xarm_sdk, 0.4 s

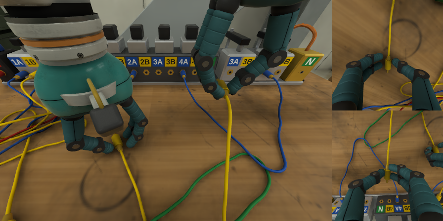R 342 -84 113, 0 0 -100, 0 100 0, 6, tips 0 -13 144, 12 10 146, -12 11 146. L 308 86 19, -1 1 -100, -54 84 1, 20, tips 0 19 145, 12 -18 146, -12 -19 146. Base. Head 0 43. Camera 191 0 203, 73 0 -68, 0 -100 0
right.set_servo_cartesian([342.0, -83.8, 112.7, -180.0, -0.3, -179.8])
right.set_gripper_position(43)
right.move_thumb(0.0, -13.2, 144.3)
right.move_index(11.5, 9.7, 145.6)
right.move_middle(-11.5, 11.0, 145.7)
left.set_servo_cartesian([307.9, 86.0, 19.0, 179.4, -0.1, -147.2])
left.set_gripper_position(135)
left.move_thumb(0.0, 18.6, 145.3)
left.move_index(11.5, -18.1, 146.3)
left.move_middle(-11.5, -19.0, 146.2)
base.move(0.0, 0.0, 0.0)
head.move(0.0, 43.0)

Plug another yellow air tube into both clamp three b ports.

right.set_servo_cartesian([342.0, -83.8, 112.6, -180.0, -0.3, -179.8])
right.set_gripper_position(0)
right.move_thumb(0.0, 12.8, 130.3)
right.move_index(11.5, -9.9, 136.1)
right.move_middle(-11.5, -8.7, 136.1)
left.set_servo_cartesian([307.9, 86.0, 14.0, 179.5, -0.2, -147.2])
left.set_gripper_position(0)
left.move_thumb(0.0, 12.3, 145.3)
left.move_index(11.5, -12.8, 146.2)
left.move_middle(-11.5, -13.7, 146.1)
base.move(0.0, -0.1, 0.0)
head.move(0.1, 42.9)
